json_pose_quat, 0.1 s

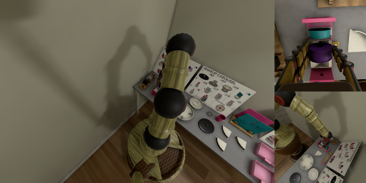R 318 -486 84, 0 1 -100, -100 -4 0, 56. Base. Camera 26 135 932, 40 -38 -83, -69 -72 0
{"arm": {"position": [0.318, -0.486, 0.084], "rotation": [0.001, -0.721, 0.693, 0.003], "gripper": 0.056}, "base": [0.000, 0.000, 0.000]}

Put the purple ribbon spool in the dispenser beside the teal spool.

{"arm": {"position": [0.317, -0.485, 0.070], "rotation": [0.001, -0.721, 0.693, 0.001], "gripper": 0.053}}
